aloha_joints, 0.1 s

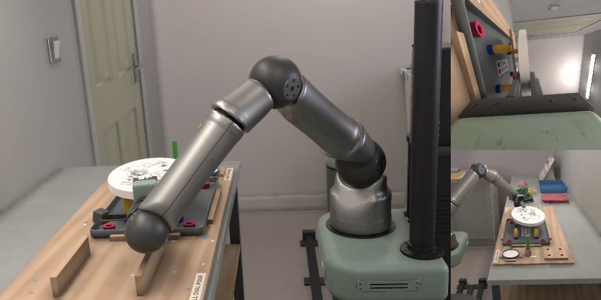R joints -52 47 -14 89 -60 104 46, 509 176 929, 20 -98 -2, 1 -2 100, 17. Torso joints 374. Base. Camera 226 1272 1317, 10 -96 -26, -99 -8 -7
[-0.915, 0.813, -0.243, 1.559, -1.046, 1.818, 0.808, 0.15, 0.374, 0.000, 0.000, 0.000]

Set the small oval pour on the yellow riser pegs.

[-0.920, 0.869, -0.348, 1.493, -0.953, 1.835, 0.769, 0.00, 0.376, 0.000, 0.000, 0.000]
